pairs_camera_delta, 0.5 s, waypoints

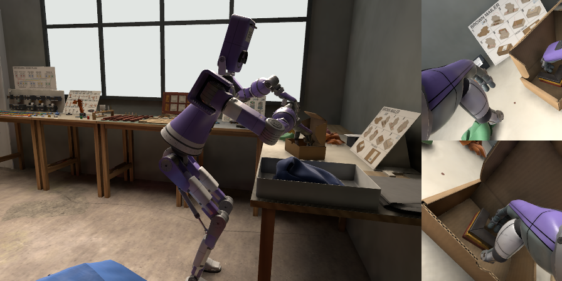R 501 40 1506, 2 100 7, 96 -4 27, 48, tips 15 15 125, 24 78 126, 6 78 126, -10 40 66. L 481 -162 1684, 6 98 18, -97 2 23, 52, tips 15 -13 124, 23 -80 126, 6 -80 125, -10 -41 66. Base. Camera 1165, 2 -98 -20

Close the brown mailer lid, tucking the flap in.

R: position x=-18 y=-62 z=-23 grip=+1 thumb thumb_x=+0 thumb_y=+0 thumb_z=+0 index index_x=+0 index_y=+1 index_z=+0 middle middle_x=+0 middle_y=+1 middle_z=+0 ring ring_x=+0 ring_y=+0 ring_z=+0 | L: position x=+0 y=+0 z=+0 grip=+1 thumb thumb_x=+0 thumb_y=+0 thumb_z=+0 index index_x=+0 index_y=+0 index_z=+0 middle middle_x=+0 middle_y=+0 middle_z=+0 ring ring_x=+0 ring_y=+0 ring_z=+0 | base forward=+0 left=+0 turn_left=+0.0
